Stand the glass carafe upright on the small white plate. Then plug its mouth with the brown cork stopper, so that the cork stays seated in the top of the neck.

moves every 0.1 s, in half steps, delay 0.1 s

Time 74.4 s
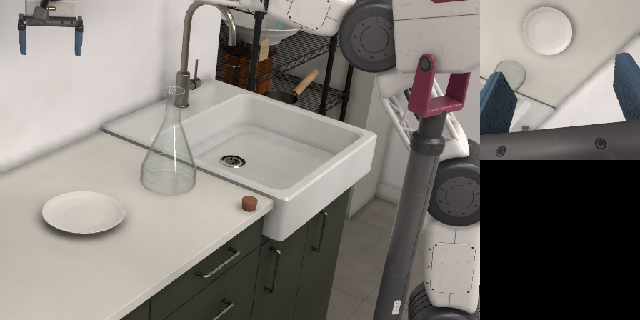C525 R419630633500600500403500477094e572594607

hold
R506504510500502500500
R516512525500504500500
R528522540500504500500e523510508
R540532556500506500500e532520513
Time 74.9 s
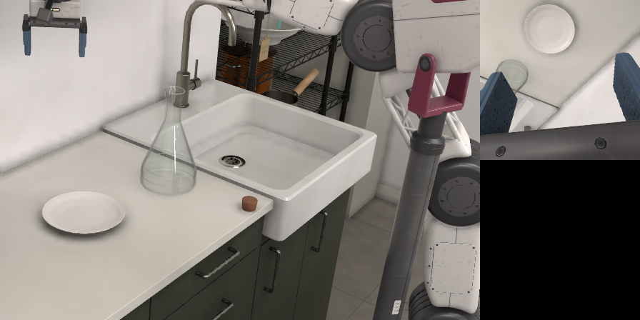C525 R421632636500600500402500479094e574593607

R547538569500506500500
R552544576500506500500
R555544580500508500500
R556544581500508500500
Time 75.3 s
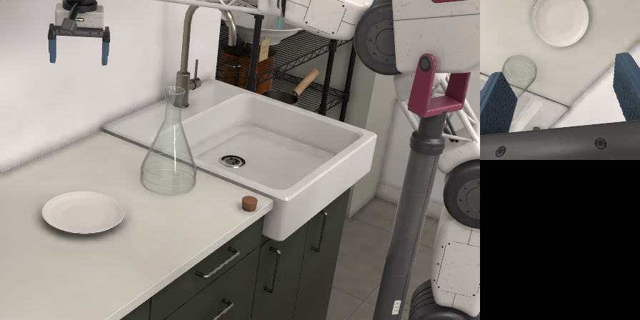C525 R431641651500600500401500483094e581595610

R556546581500508500500
R556544581500508500500
R556544581501510498500
R556546581501510498500
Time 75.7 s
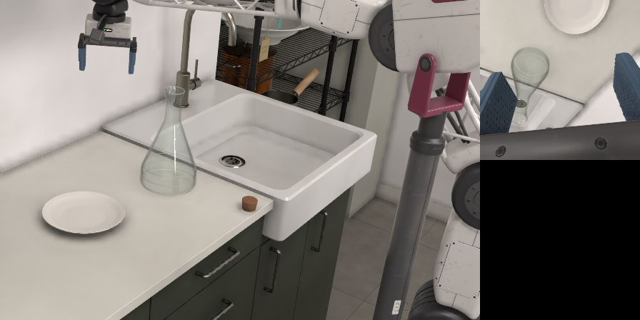C525 R443650668500600499401500489094e589594613

R556544582502508501500
R556542582502508501500
R556546581501508498500
R556546581501506498500
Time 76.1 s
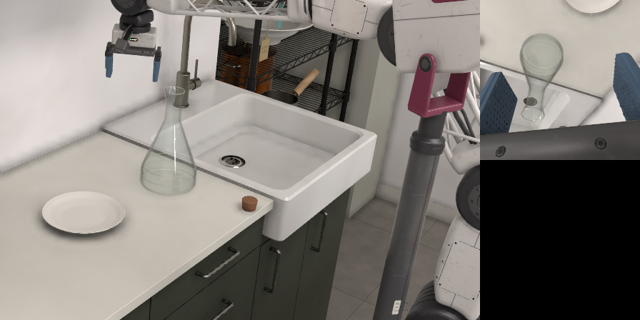C525 R455660685500600500400500496094e594594616

R556542581500506500500
R556544581500506500500
R554544577500506500500
R550542572
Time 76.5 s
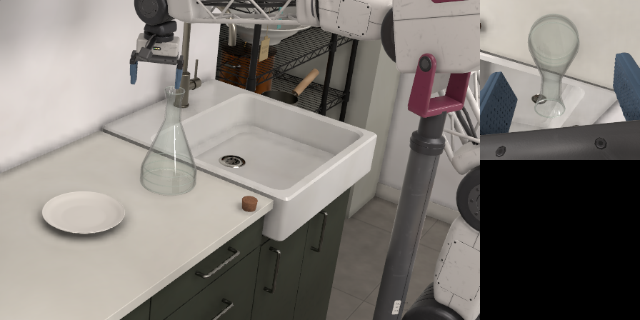C525 R467669703500600500400500500094e597595620

R540532560
R529522543
R516512525
R506506510
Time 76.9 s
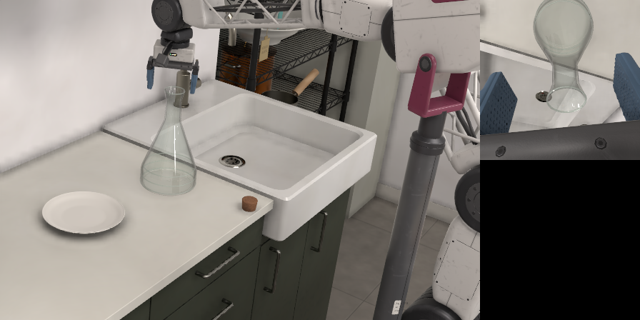C525 R475675714500600500400500501094e598596623

hold
hold
hold
R500506516
R502512535500500500482
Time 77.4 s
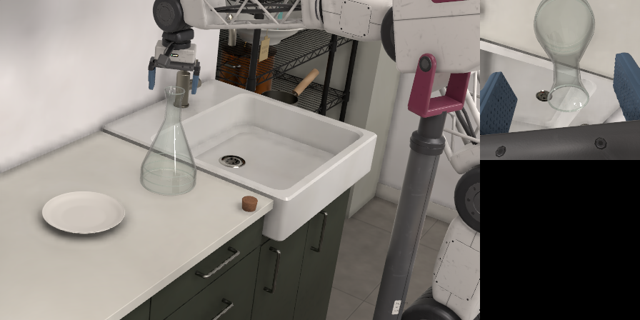C525 R475676715500600500400500501094e598596623

R500522550
R500528555
R500542546
R501546532
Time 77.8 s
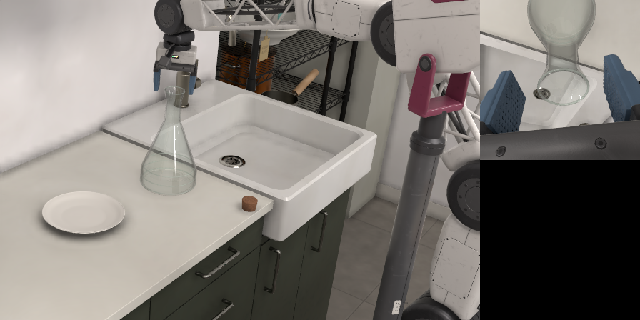C525 R475681725500600500400500501076e595598629

R500540516
R501530507
R500516500
R500506500
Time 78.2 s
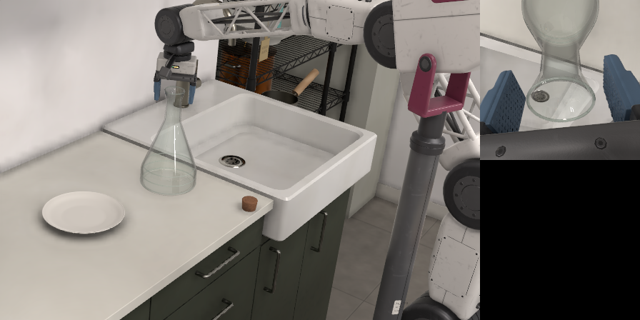C525 R475689729500600500400500501076e592600632

hold
hold
R500498500500500500460
R500498500500500500460
R500500500500500500460
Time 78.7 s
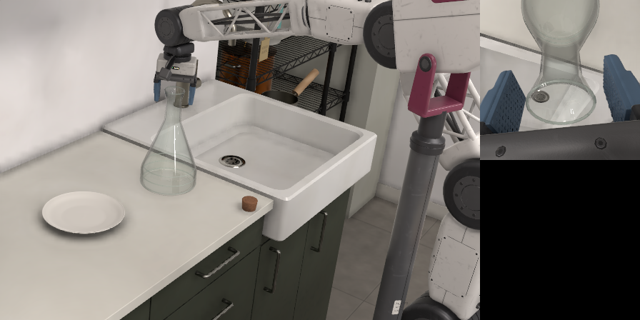C525 R475689729500600500400500501075e592600632

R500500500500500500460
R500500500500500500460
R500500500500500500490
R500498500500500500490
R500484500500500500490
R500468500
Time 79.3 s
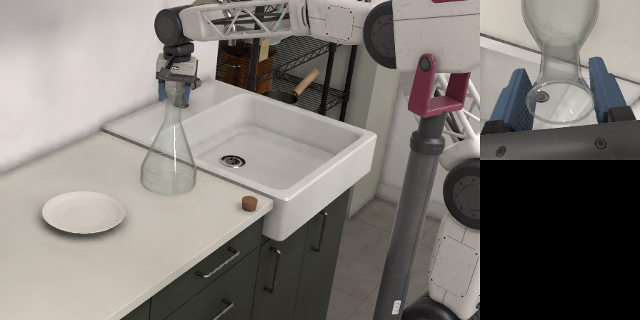C525 R475689729500600500400500501052e592600632

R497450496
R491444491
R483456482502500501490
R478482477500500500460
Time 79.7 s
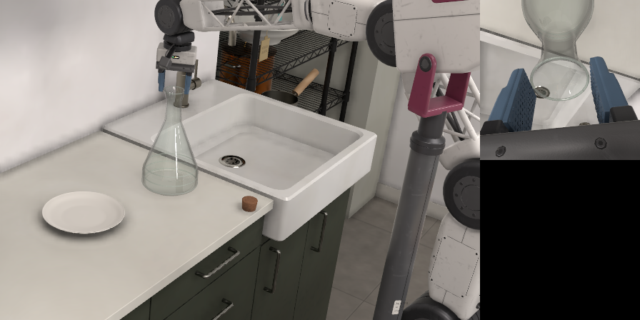C525 R475680728500600500400500501054e593598631

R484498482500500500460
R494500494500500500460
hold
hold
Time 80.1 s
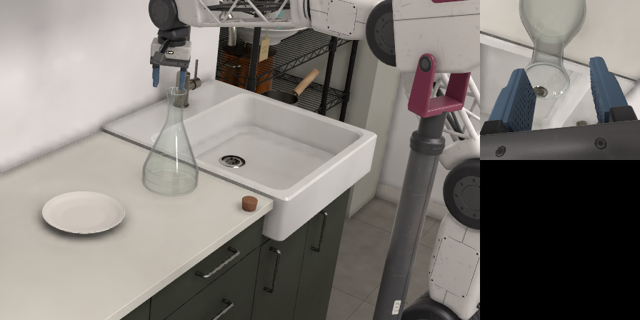C525 R471678724500600500400500501054e592598630

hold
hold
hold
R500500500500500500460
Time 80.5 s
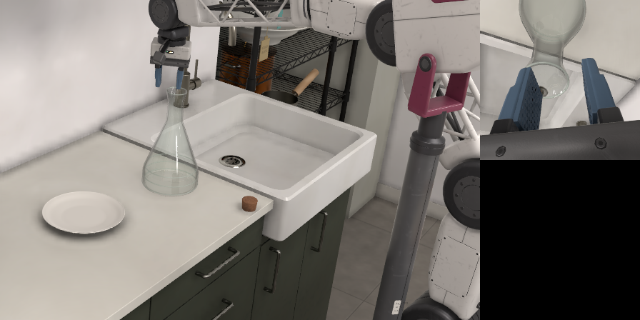C525 R471677724500600500400500501034e592598630

R500500500500500500540
R500500500500500500540
R500500500500500500540
R500500500500500500540
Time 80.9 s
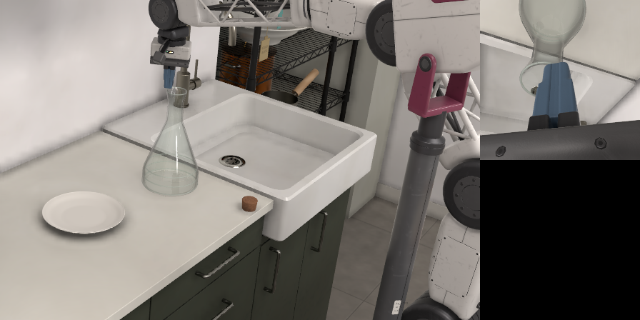C525 R471677724500600500400500501000e592598630

R500500500500500500540
R500500500500500500540
R500500500500500500540
R500500500500500500540
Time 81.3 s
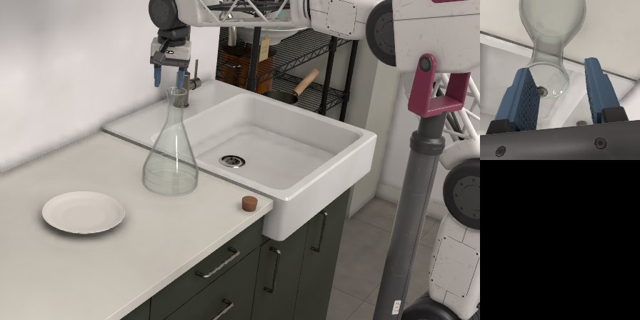C525 R471677724500600500400500501052e592598630

R500500500500500500534
hold
hold
hold
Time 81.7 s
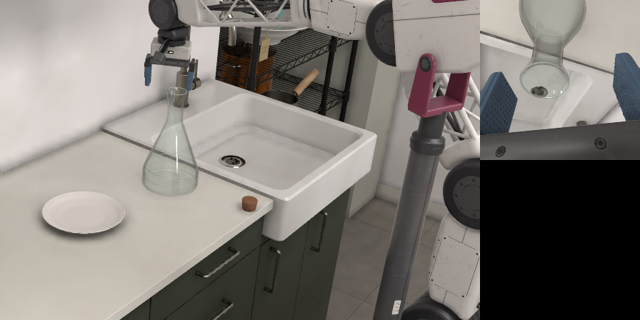C525 R471677724500600500400500501094e592598630

R509506505
R519514515
R525526520
R521544516
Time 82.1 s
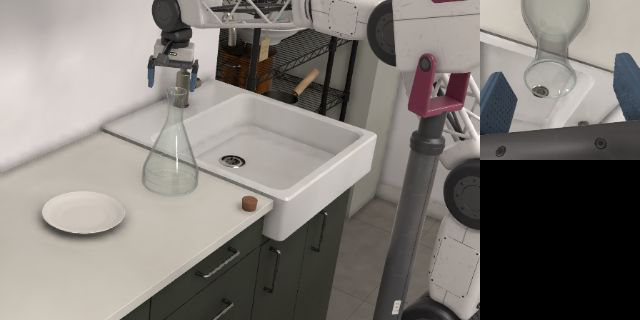C525 R474679726500600500400500501094e593598630

R513550509500500500482
R506542506
R502524501
R500510500
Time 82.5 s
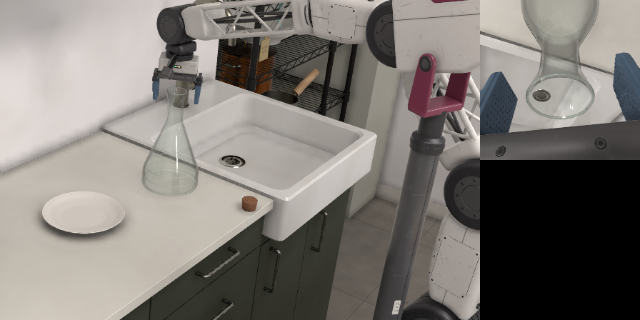C525 R477688728500600500400500501094e593599631

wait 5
R500500500500500500460
R500500500500500500460
R500500500500500500460
hold
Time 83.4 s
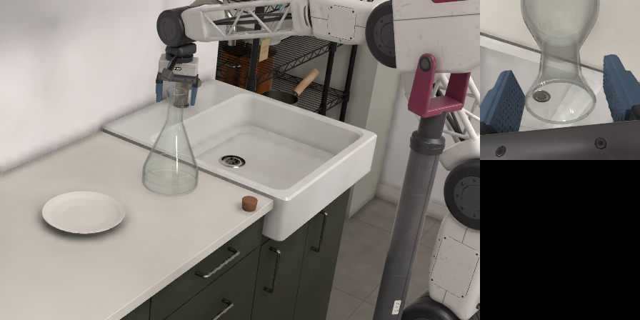C525 R477689728500600500400500501076e593599631

hold
R500500500500500500460
R500500500500500500460
R500500500500500500490
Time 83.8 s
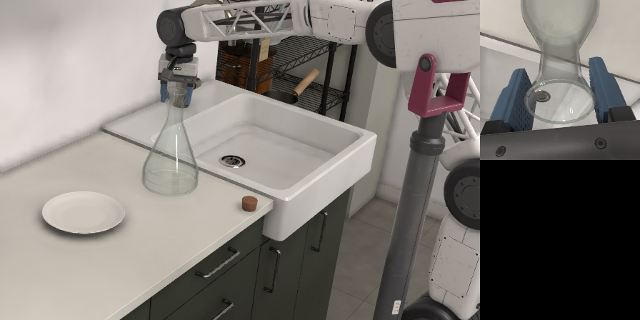C525 R477689728500600500400500501052e593599631

R500492500500500500490
R500476500500500500490e505504496
R498458499
R496446495
R489448487
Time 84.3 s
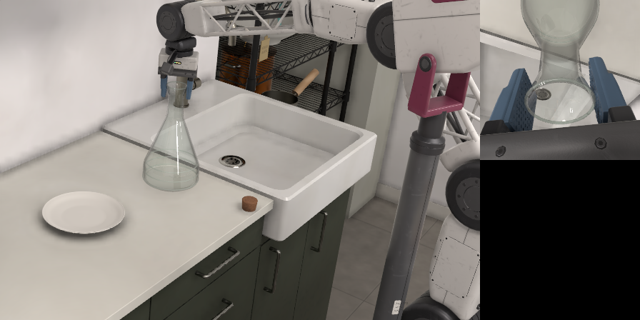C525 R476684728501600500400501501052e593600631

R480462478
R480482478
hold
hold
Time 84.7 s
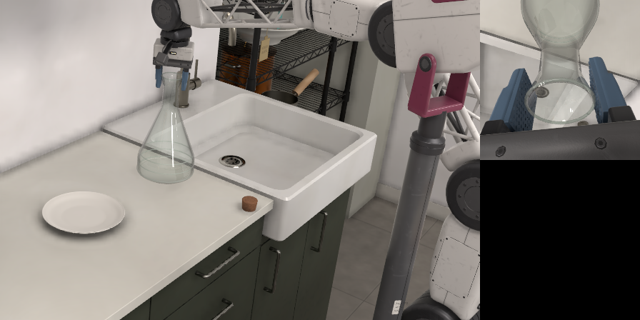C525 R473678724500600500400500501052e594598629

hold
R485496485
R470496468
R454496450
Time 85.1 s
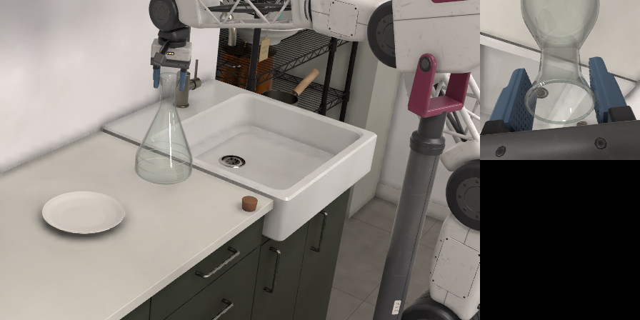C525 R471678722500600500400500501052e593598629

R446498439
R438498430
R432496424
R428496423
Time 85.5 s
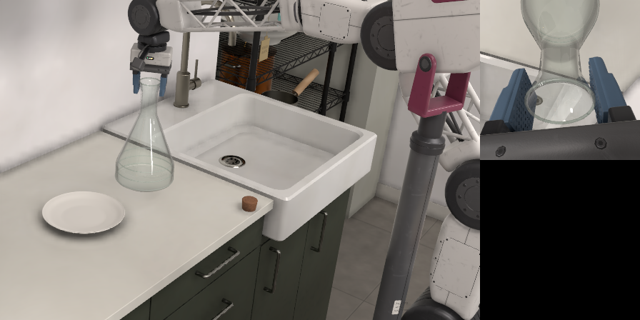C525 R459678709500600500400500501052e589599626

R430496423
R430496423
R431496422
R433498423
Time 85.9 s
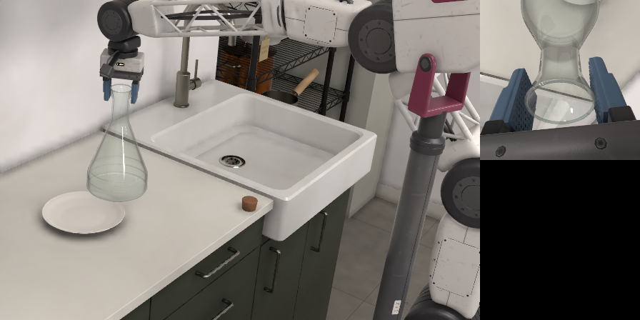C525 R444678692500600500400500501052e583600624

R436500429
R444510440
R456518451
R475526471
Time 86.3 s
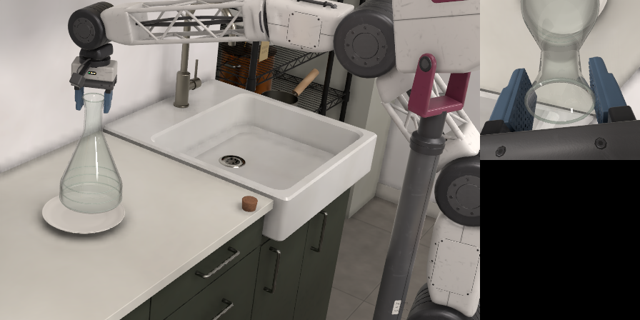C525 R431680678500600500400500501052e575602621

R490532490
R498526499
R502520501
R502512501
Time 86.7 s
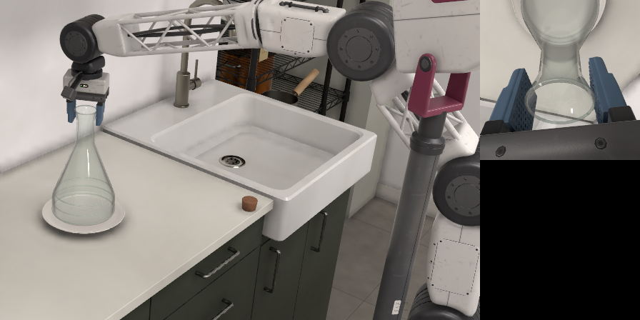C525 R429686675500600500400500501052e572603620

R500510500
hold
hold
R500496500
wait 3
R500500500500500500518
hold
hold
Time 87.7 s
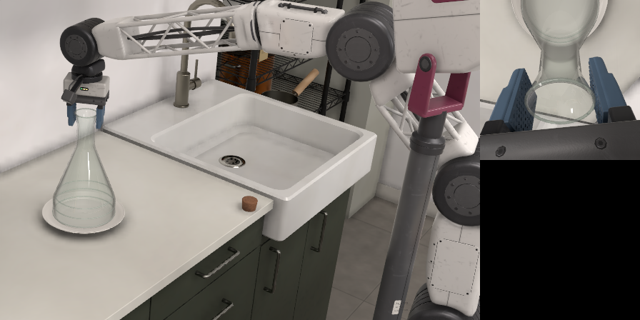C525 R429687675500600500400500501052e571604621

hold
hold
hold
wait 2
R500480500
